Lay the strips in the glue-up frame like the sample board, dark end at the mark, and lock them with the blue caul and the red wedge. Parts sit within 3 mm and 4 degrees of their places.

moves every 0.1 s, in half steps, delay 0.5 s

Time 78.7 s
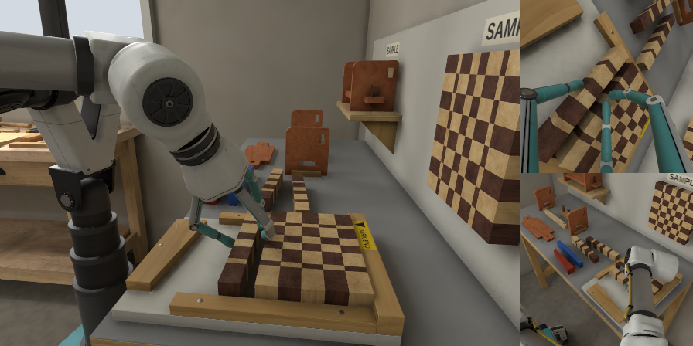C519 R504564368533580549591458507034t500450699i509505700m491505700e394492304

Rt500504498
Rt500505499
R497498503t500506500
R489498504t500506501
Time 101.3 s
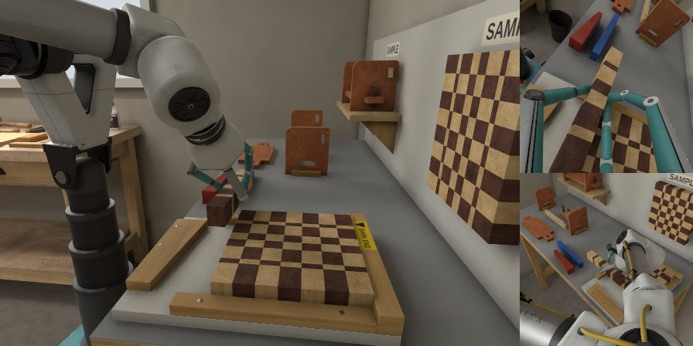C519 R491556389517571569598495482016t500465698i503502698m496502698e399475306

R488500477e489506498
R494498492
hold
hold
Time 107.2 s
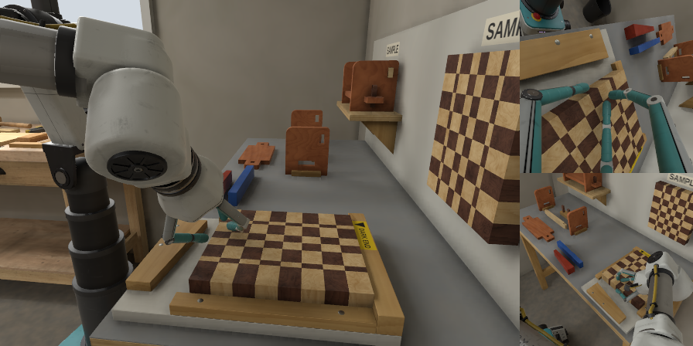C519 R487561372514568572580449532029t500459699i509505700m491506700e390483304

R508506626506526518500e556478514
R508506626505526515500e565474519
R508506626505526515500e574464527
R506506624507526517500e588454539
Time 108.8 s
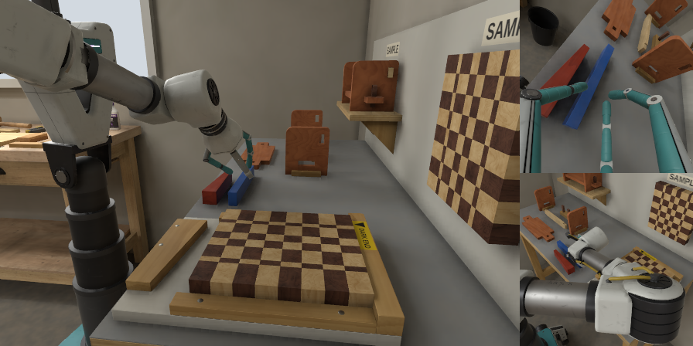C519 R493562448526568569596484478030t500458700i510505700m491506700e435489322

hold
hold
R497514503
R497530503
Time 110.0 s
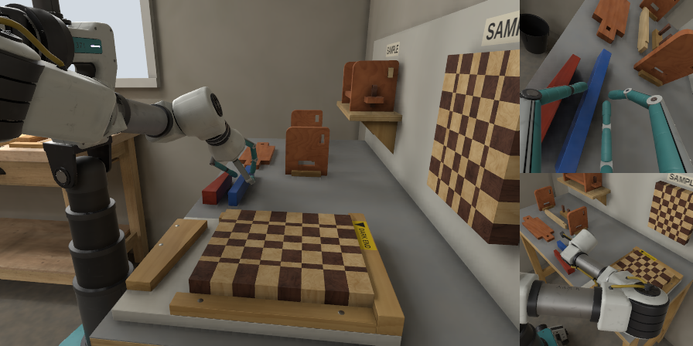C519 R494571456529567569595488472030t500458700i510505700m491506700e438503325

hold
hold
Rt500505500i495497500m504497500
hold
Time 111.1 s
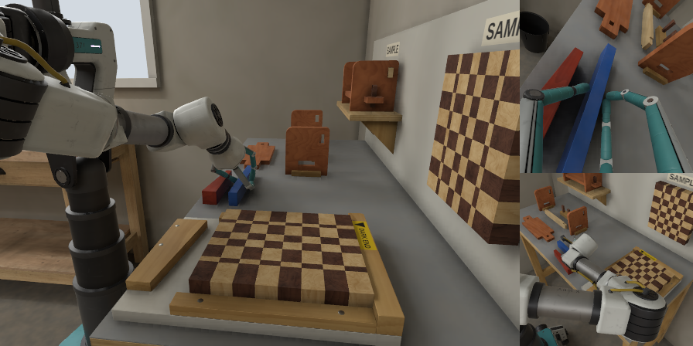C519 R494574456529567569595488472020t500463700i505502700m494503700e437505325

Rt500526493i463481478
hold
hold
R499490502
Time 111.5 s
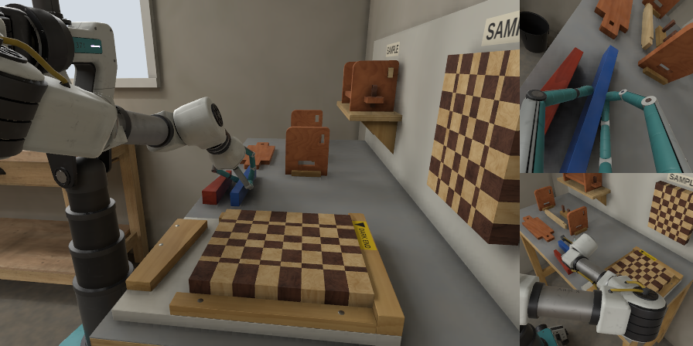C519 R494574456529567569595488472011t500470697i503500699m496500698e437505325

R501480496
R506464478e492446482
R514456456499502502500e483426474
R520452430e469406468
R525452410496502502500
R524454399
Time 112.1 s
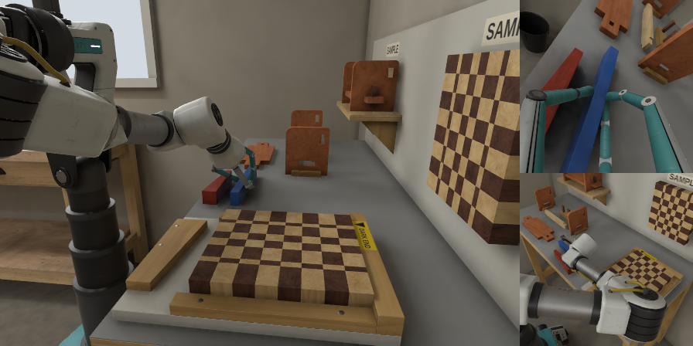C519 R494572456529567569595488472011t500471697i503500699m496500698e437504325

R522456395496502502500
R518460394
R512462394496504502500
R501470395
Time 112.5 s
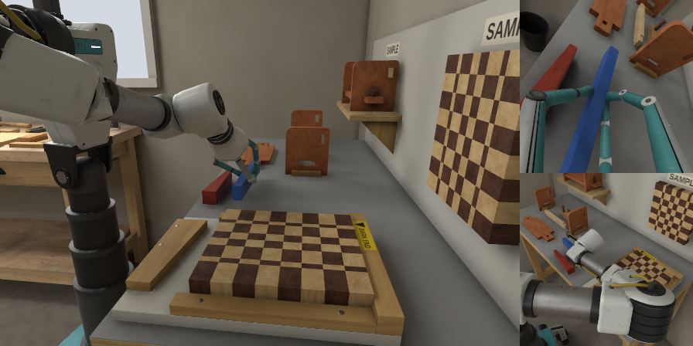C519 R498565444529568568595488471011t500471697i503500699m496500698e432490320

R491478394496502502500
R479486392496502502500e409510464
R472488391496502502500e403514466
R461490392496502502500e397520469
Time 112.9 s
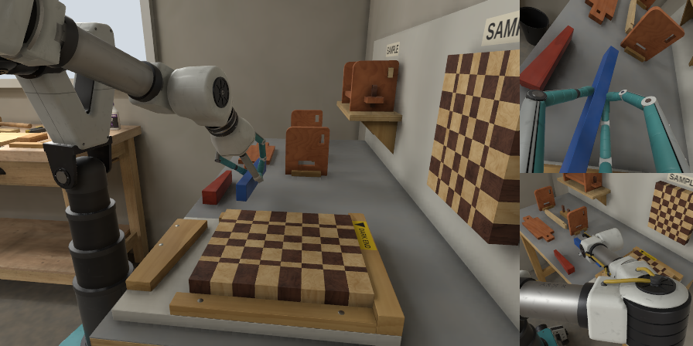C519 R501558424530569566595488470011t500471697i503500699m496500698e421474314

R454490394496502502500e397522475
R446490398496502502500e394526479
R440492401495502503500
R435494404
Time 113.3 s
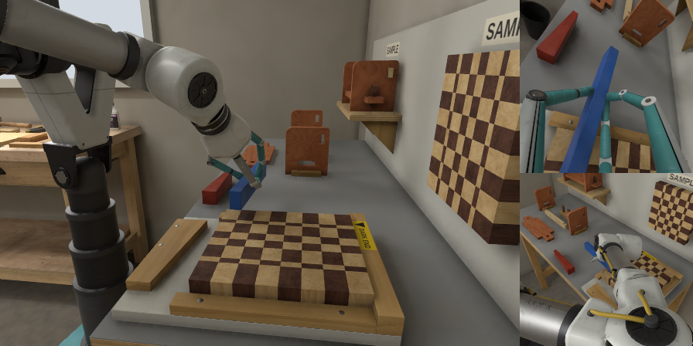C519 R499555404531570565594488468011t500471697i503500699m496500698e405474308

R434496408496502502500
R442506423
R452514443
R472520468
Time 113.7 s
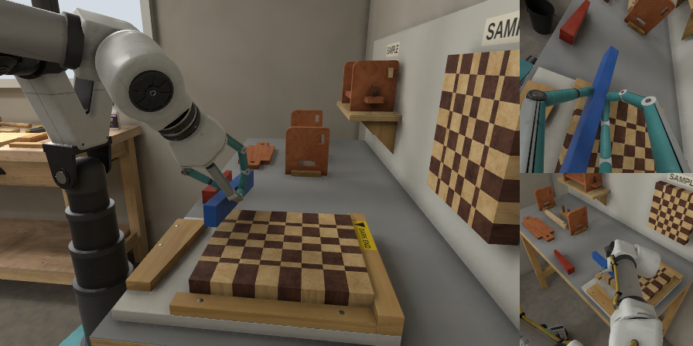C519 R490554384531571563594488467011t500471697i503500699m496500698e386479304

R486520485
R497514497497500500500
R499506502
hold
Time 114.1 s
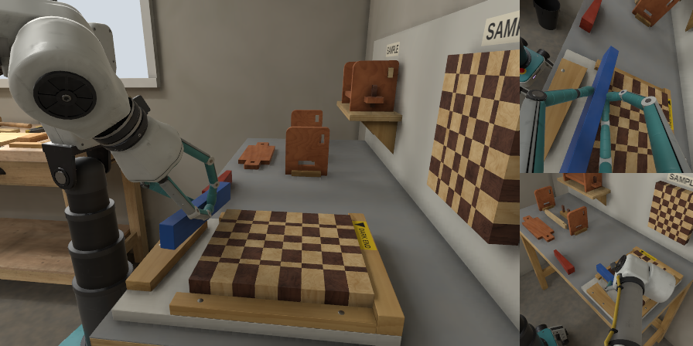C519 R479555369532572562593487467011t500471697i503500699m496500698e369485304

R497496503499500502500
hold
hold
R499510504
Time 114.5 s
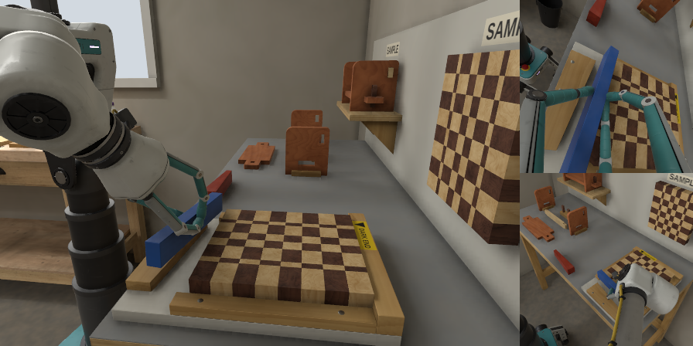C519 R478558367532573561593487467011t500471697i503500699m496500698e367486304

R498524506
R498532506
R498532506
R499524507
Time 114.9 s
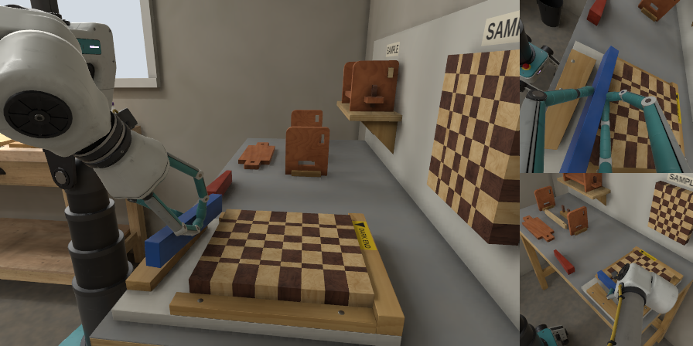C519 R477558367531573561594488467011t500471697i503500699m496500698e367486304

R499516510501500498500
R499514507506500500500
R497516503510500498500
R498520499513500498500
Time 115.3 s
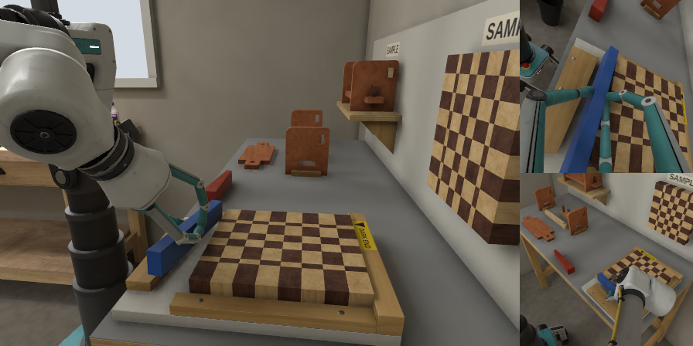C519 R477563368531573561594488467011t500471697i503500699m496500698e369486304

R497518500513502498500
R497510500
R499504502503500500500
hold
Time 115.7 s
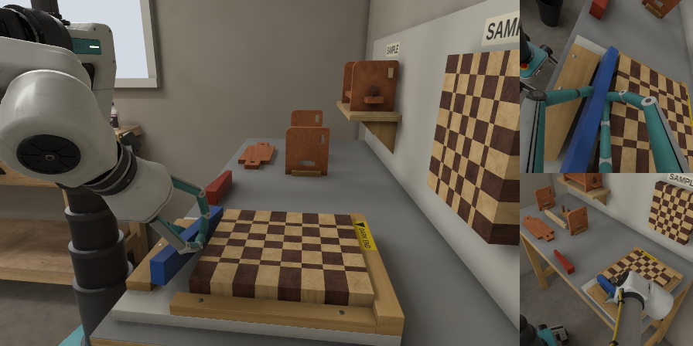C519 R478567369531571563594488467011t500471697i503500699m496500698e370487304

hold
hold
Rt500492501i493498496m507498497
Rt500484501i507506501m494505501
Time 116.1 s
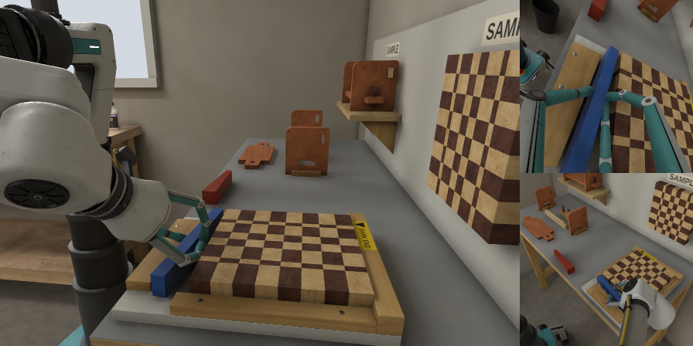C519 R477569368533567567593489465011t500471697i503500699m496500698e370487304

Rt500482502i506506501
Rt500483500m496505501
Rt500486499
Rt500492499
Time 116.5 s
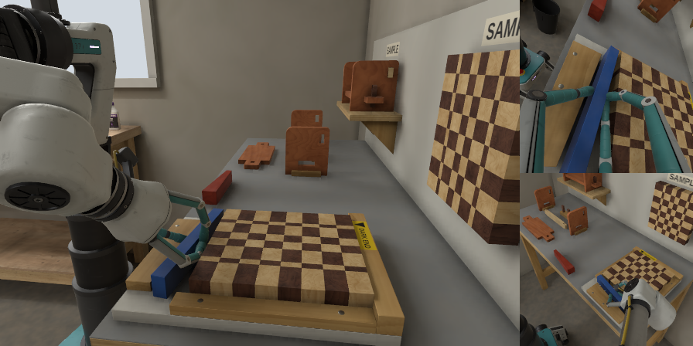C519 R478569368532567567593489466012t500469698i503500699m496500699e370487304

Rt500504500m499502501
Rt500516500m498503501
R497500503t500518499m498503501
Rt500518498m498503500
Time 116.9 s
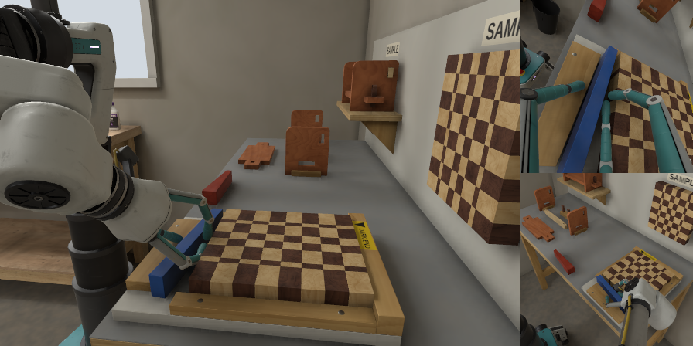C519 R478569368532567567593490465035t500448698i509505700m491505699e370487304

Rt500506500
Rt500495501m500501499
Rt500489501m501500499
Rm502499499
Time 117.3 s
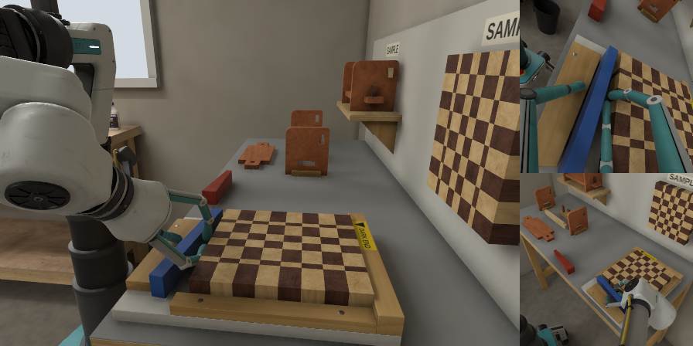C519 R478569368532567567593490466028t500461697i509505700m490506700e370487304

Rt500494501m503498500
R499490504495490490500t500494501m503498501
R500476506487472473500t500494501m501499501
R502468510478458458500m499501501
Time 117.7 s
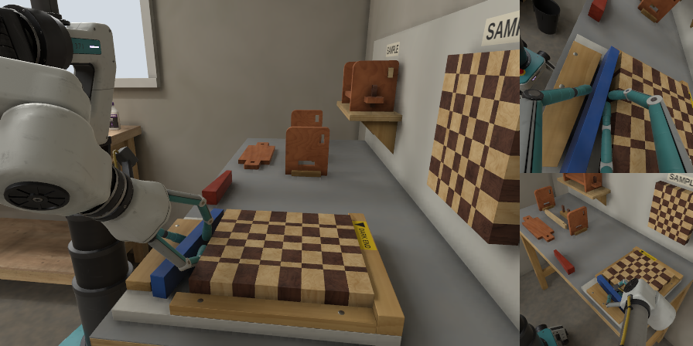C519 R477569368532567567593489466028t500462697i509505700m490506699e370487304

R505466515475450449500t500502500m497505500
R514474517480458456500t500504499m497511500e510490498
R529484515488474474500t500504499m496518501
R537494509t500499501m499505501
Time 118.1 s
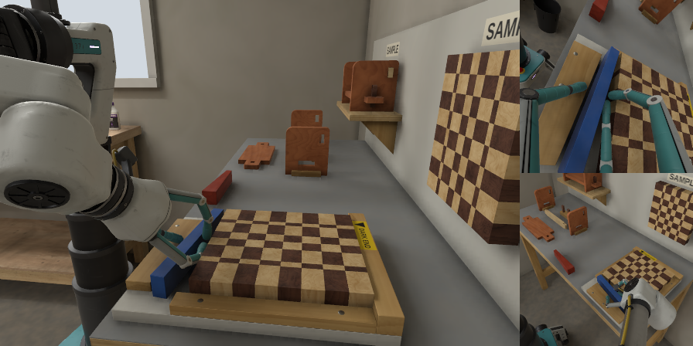C519 R477568368532567567594483472030t500454698i509505700m492502699e370487304

R537496503t500497501m501496500
R531496501t500496502m502493500
R520498501t500498501m502495500
R511498502
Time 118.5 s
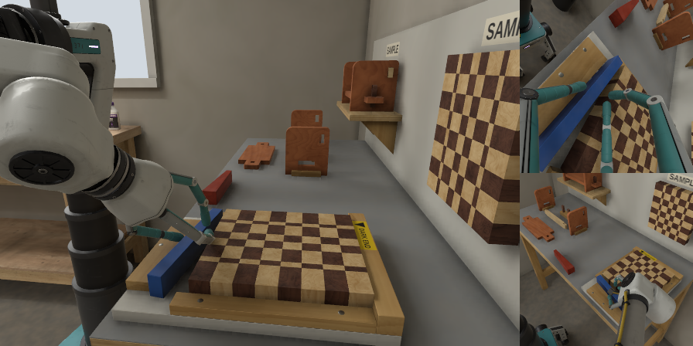C519 R480563370533567566590457499034t500456698i509505700m489511699e371486304

Rt500503499
Rt500506498
Rt500508498
Rt500510498
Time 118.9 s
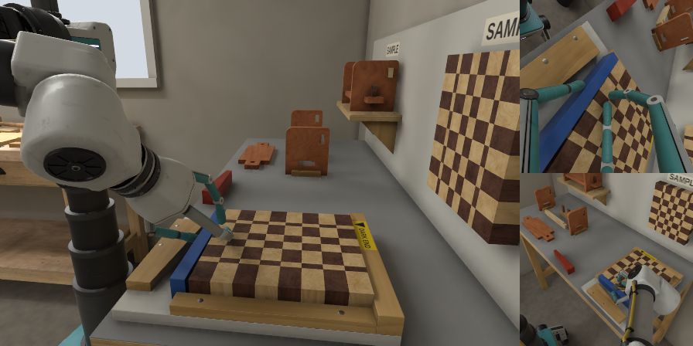C519 R486563370532567567590457500034t500451700i509505700m490507700e378485303

Rt500512498
R497496503t500513499
R489496504t500514500
R486490504
R488478505t500508501
R493468515500500500500t500501502
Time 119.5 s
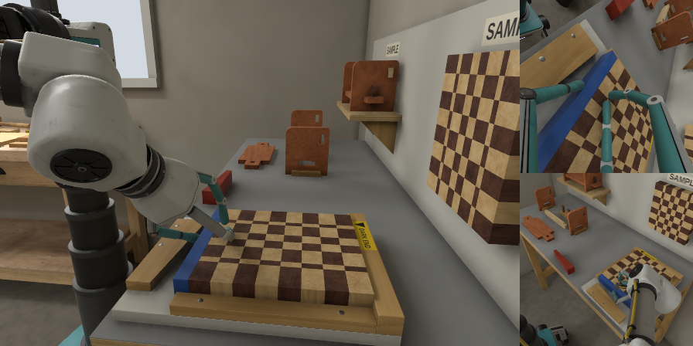C519 R486564370532567567590457500033t500453698i509505700m491506700e378485303

R492462533502502504500t500492501
R492470562502502510500t500489500
R491482590503504515500
R491496614504506520500t500497500
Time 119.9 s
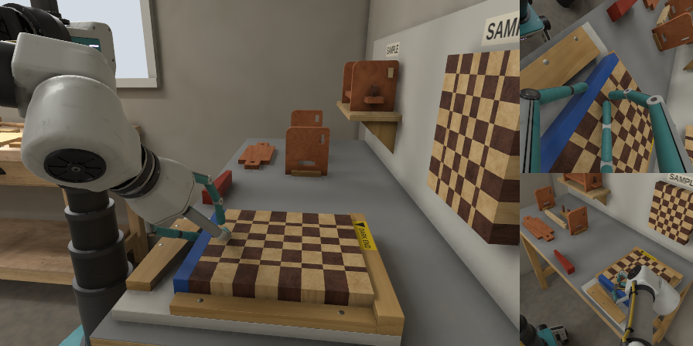C519 R484563371532567567590457500027t500461699i509505700m491506700e376485303

R491504624504506522500t500498500
R489508626506508524500
R489508626506508524500
R489508626507508522500
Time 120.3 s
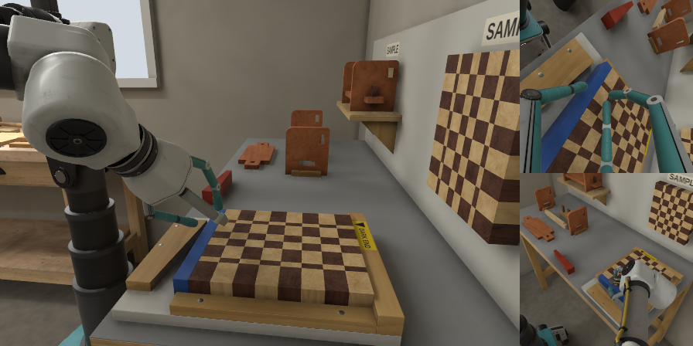C519 R483558377530568567592460499032t500453700i509505700m491506700e378484303

R491508627506508521500e609444530
R491508627506508521500e616436540
R492508625506508521500e617446548
R489510623507506522500e609476552
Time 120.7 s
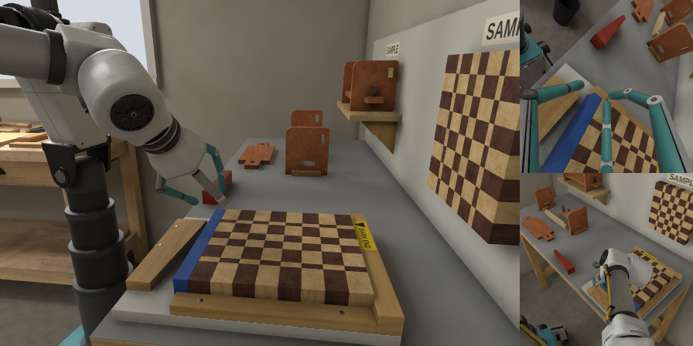C519 R481559399523570568596474494034t500451700i509505700m491506700e392481304

R489508617506506521500e595504546
R490506600506506518500e572528533
R493502576505506512500
R495502546505504507500
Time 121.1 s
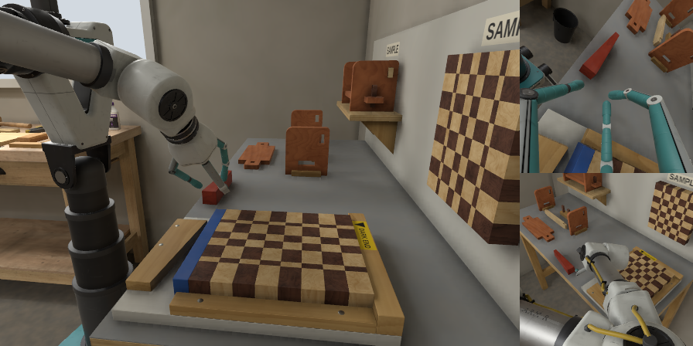C519 R480561421517570569599487489034t500451700i509505700m491506700e413472311

R496500523
hold
R497498503500500500500
hold
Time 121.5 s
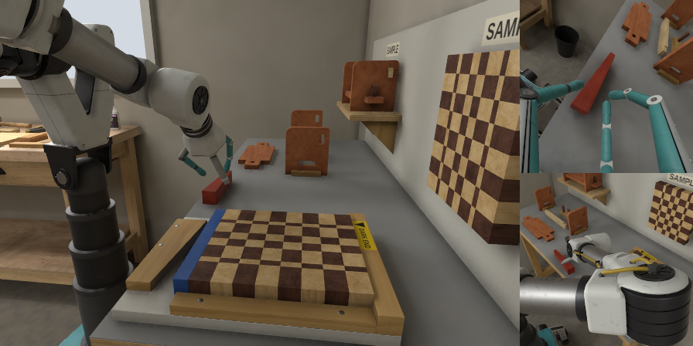C519 R478562441510570571599501485034t500451700i509505700m491506700e429474319

hold
hold
R499514504
R500530506
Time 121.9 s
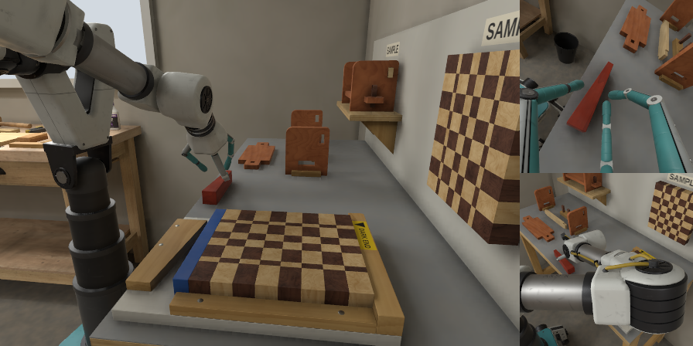C519 R478562445510569572599503484034t500451700i509505700m491506700e431475320

R500546506
R499552504
R496546505
R497536503
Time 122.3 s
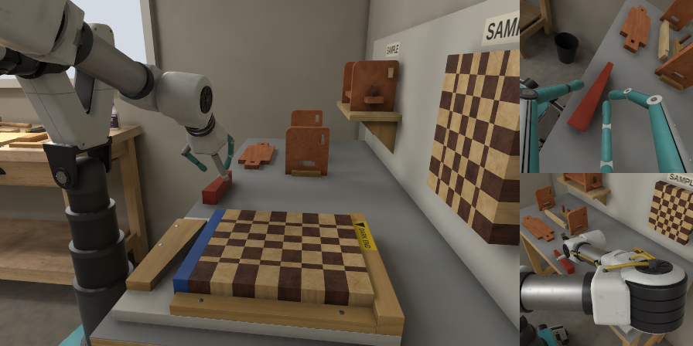C519 R478563445509569572599503484034t500451700i509505700m491506700e431475320

R499520504
hold
hold
R497498503
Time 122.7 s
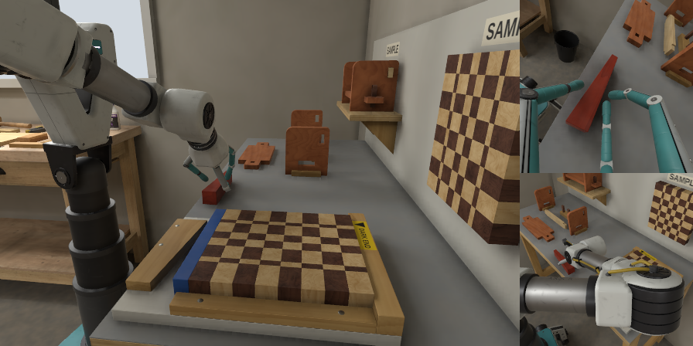C519 R478572445509569572599503484034t500451700i509505700m491506700e433482320

hold
Rt500503500i499499500m501498500
Rt500508500
Rt500512500
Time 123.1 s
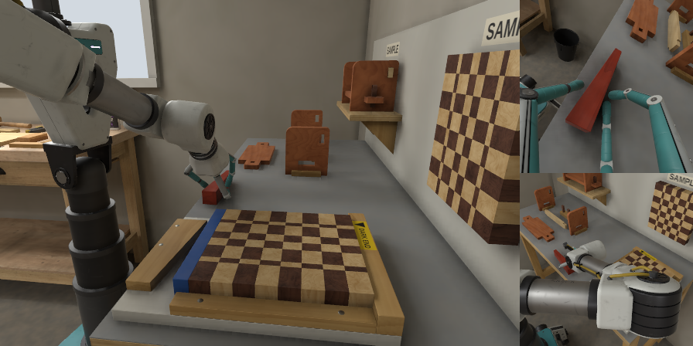C519 R478574445509569572599503484034t500451700i509505700m491506700e433485320

Rt500512500
Rt500501500i498499499m503499499
Rt500506498i488493495m513493495
Rt500517495i475485487m526485487
Rt500531491i464479479m536479478
hold
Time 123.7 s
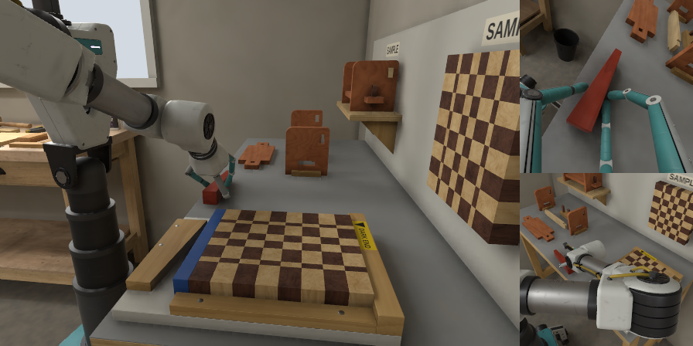C519 R478574445509569572599503484024t500463700i508505700m492504700e433485320

hold
R499490502
R498480496e493472496
R497466476
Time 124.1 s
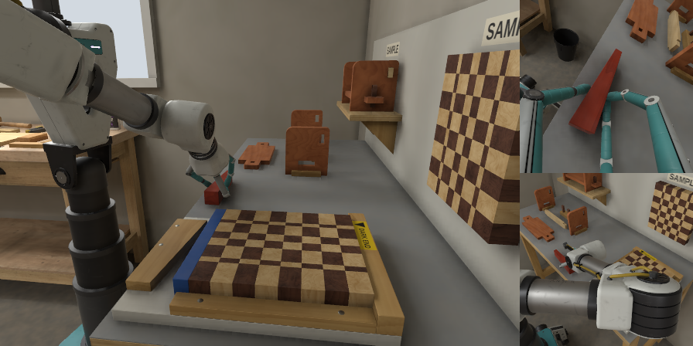C519 R478574445509569572599503484016t500465698i504502698m497502698e433485320

R495460448
R493460417
R491464394
R490466383
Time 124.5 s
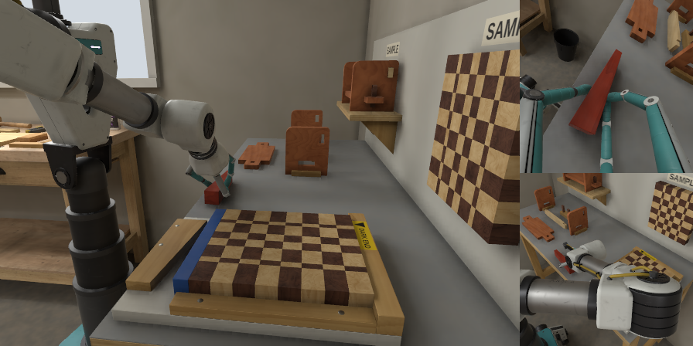C519 R478573445509569572599503484015t500466698i503502698m497502698e433483320

R488468379
R488470379e385518462
R490472377e396514471
R492474377e402514479
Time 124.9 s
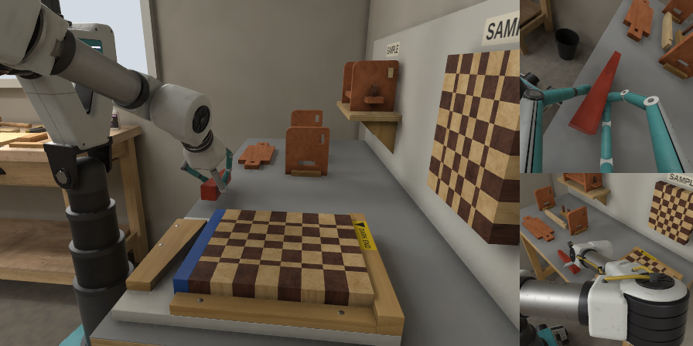C519 R478567431510569572599503484015t500466698i503502698m497502698e420476314

R492480377499500502500e412514485
R492484377
R491488376
R491488376
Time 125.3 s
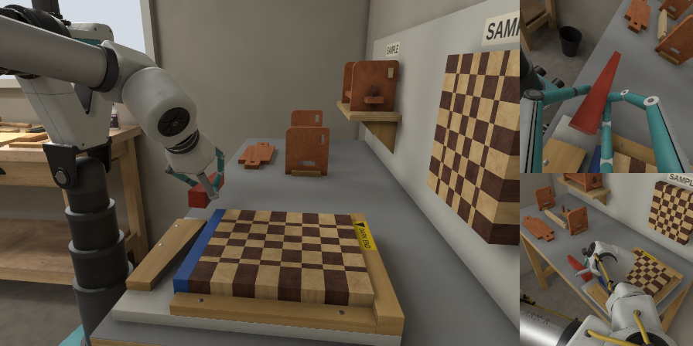C519 R476561409510569572599502484015t500466698i503502698m497502698e399479306

R491490376
R492490377500500500500
R492490377
R492490377e483502498
